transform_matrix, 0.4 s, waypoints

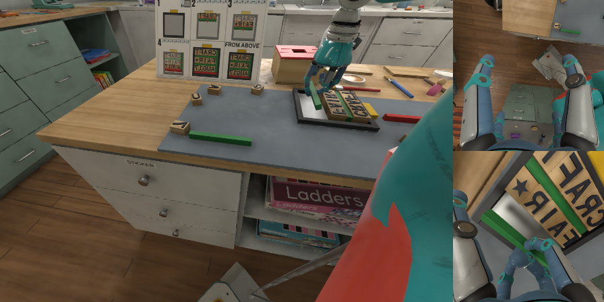R 301 -553 60, 0 -1 -100, -60 80 -1, 68, tips 0 -98 105, 0 0 119, 0 -17 79, -22 0 127. L 488 63 540, -1 0 -100, 0 -100 0, 126, tips 0 73 123, 73 0 123, 0 -73 123, -73 0 123. Base. Head -42 45. Camera 137 -54 275, 53 -47 -71, -67 -74 0
right matrix: -0.797 -0.604 0.000 0.301 -0.604 0.797 -0.010 -0.553 0.006 -0.008 -1.000 0.060; gripper: 0.068; thumb: 0.000 -0.098 0.105; index: 0.000 0.000 0.119; middle: 0.000 -0.017 0.079; ring: -0.022 0.000 0.127
left matrix: 1.000 0.002 -0.006 0.488 0.002 -1.000 0.000 0.063 -0.006 0.000 -1.000 0.540; gripper: 0.126; thumb: 0.000 0.073 0.123; index: 0.073 0.000 0.123; middle: 0.000 -0.073 0.123; ring: -0.073 0.000 0.123
base: 0.000 0.000 0.000
head: -0.732 0.784

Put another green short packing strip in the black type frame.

right matrix: -0.799 -0.597 0.068 0.299 -0.596 0.802 0.043 -0.556 -0.081 -0.006 -0.997 0.058; index: -0.012 0.000 0.110; ring: -0.008 0.000 0.122
left matrix: 1.000 0.002 -0.006 0.488 0.002 -1.000 0.001 0.063 -0.006 -0.001 -1.000 0.540
